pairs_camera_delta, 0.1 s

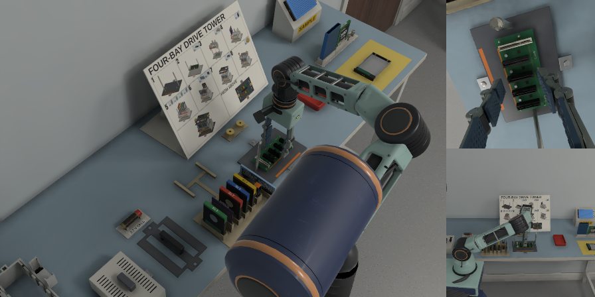R 153 -10 1531, -4 63 77, -76 -52 39, 53. Base. Camera 1212, 4 -64 -76

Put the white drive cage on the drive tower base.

position x=+2 y=-28 z=-34 rotation rx=+0.0 ry=+0.1 rz=-0.1 | base forward=+0 left=+0 turn_left=+0.0
